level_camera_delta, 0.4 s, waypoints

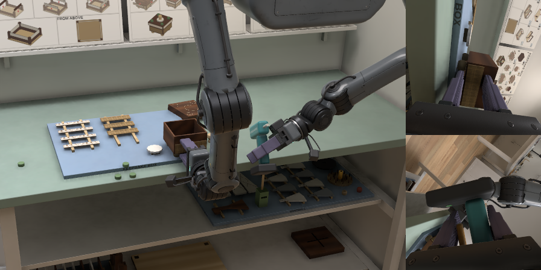R 168 766 1432, -81 39 -44, 12 -61 -78, 51. L -19 805 1527, -35 0 94, 0 -100 0, 37. Base. Camera 1630, 2 44 90, 100 -4 0

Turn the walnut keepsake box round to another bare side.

R500500500500500500499 L503498485499500496500 B500500500
